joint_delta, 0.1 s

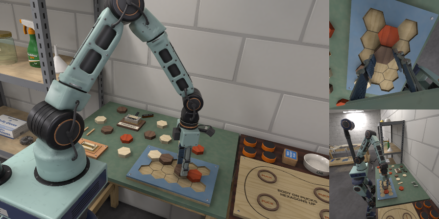R joints 18 33 -31 120 29 35 -9, 327 -288 43, 0 0 -100, -86 -50 0, 51. Torso joints 404. Base. Camera -383 -426 657, 84 27 -47, 35 -93 8

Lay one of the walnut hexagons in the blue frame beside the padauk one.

R504507506501506492496492 B500500500
